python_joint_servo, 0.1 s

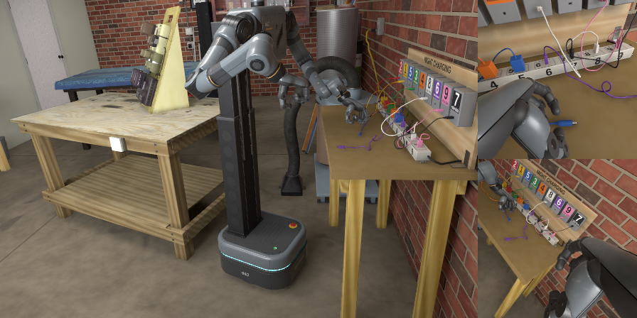R joints -13 49 33 115 93 -88 -39, 421 -432 1140, 2 17 -98, 70 70 14, 20, tips 17 21 108, 26 71 109, 6 44 74, -13 40 66. L joints 2 46 -51 110 -6 -49 107, 477 134 910, 12 -46 -88, -89 -44 11, 10, tips 18 -27 107, 25 -63 108, 6 -44 75, -13 -40 67. Torso joints 838. Base. Camera 870 -1459 1438, -52 76 -39, 84 53 -8
right.servo_j([-0.230, 0.854, 0.572, 2.002, 1.620, -1.544, -0.680])
right.gripper.move(0.020)
right.move_thumb(0.017, 0.021, 0.108)
right.move_index(0.026, 0.071, 0.109)
right.move_middle(0.006, 0.044, 0.074)
right.move_ring(-0.013, 0.040, 0.066)
left.servo_j([0.039, 0.804, -0.898, 1.926, -0.104, -0.855, 1.875])
left.gripper.move(0.010)
left.move_thumb(0.018, -0.027, 0.107)
left.move_index(0.025, -0.063, 0.108)
left.move_middle(0.006, -0.044, 0.075)
left.move_ring(-0.013, -0.040, 0.067)
torso.move(0.838)
base.move(0.000, 0.000, 0.000)

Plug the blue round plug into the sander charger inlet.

right.servo_j([-0.231, 0.854, 0.572, 2.003, 1.620, -1.544, -0.679])
right.move_thumb(0.017, 0.021, 0.107)
right.move_ring(-0.013, 0.041, 0.066)
left.servo_j([0.032, 0.785, -0.894, 1.885, -0.122, -0.805, 1.886])
left.move_thumb(0.017, -0.027, 0.107)
left.move_index(0.025, -0.065, 0.109)
left.move_middle(0.006, -0.043, 0.075)
left.move_ring(-0.013, -0.040, 0.066)
